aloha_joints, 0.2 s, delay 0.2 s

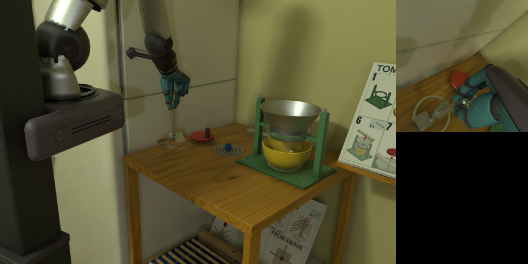R joints 30 29 24 131 -7 -13 -15, 461 -5 171, 1 0 -100, 98 18 0, 2, tips 15 37 124, 23 53 125, 6 55 125, -10 42 56, -22 42 51. Torso joints 876. Base. Camera -482 -649 483, 82 47 -33, 50 -86 1
[0.524, 0.514, 0.425, 2.280, -0.130, -0.228, -0.263, 0.02, 0.015, 0.037, 0.124, 0.023, 0.053, 0.125, 0.006, 0.055, 0.125, -0.010, 0.042, 0.056, -0.022, 0.042, 0.051, 0.876, 0.000, 0.000, 0.000]

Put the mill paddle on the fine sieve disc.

[0.634, 0.278, 0.405, 2.226, -0.039, 0.014, -0.144, 0.00, 0.016, 0.048, 0.120, 0.022, 0.047, 0.122, 0.006, 0.048, 0.122, -0.010, 0.042, 0.056, -0.021, 0.042, 0.051, 0.876, 0.000, 0.000, 0.000]
